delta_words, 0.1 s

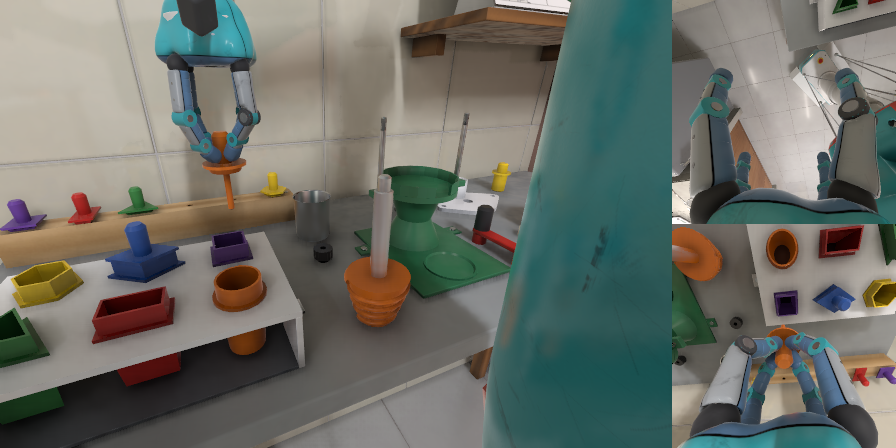R -117 65 318, -2 100 0, -89 -1 46, 10, tips 0 -11 122, 11 0 123, 0 12 123, -12 0 122. L -342 -88 -31, 0 100 0, 56 0 83, 126, tips 0 73 123, 73 0 123, 0 -73 123, -73 0 123. Base. Head -56 25. Camera 241, 0 43 90, 100 0 0

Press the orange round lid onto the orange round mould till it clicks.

R right 16 up 2 near 51 tipnear 1 close 10t500517489i474500482m500474482r524500483 L right 0 B500500500
